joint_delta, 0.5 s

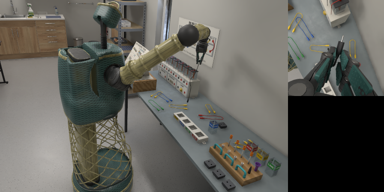R joints 145 38 41 98 -49 -70 -4, 756 -227 417, 12 12 -99, 67 -75 -1, 12. Torso joints 628. Base. Camera -489 -1434 957, 47 75 -46, 86 -50 5

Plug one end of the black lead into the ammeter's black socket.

R499498500499501500500488 B500500527
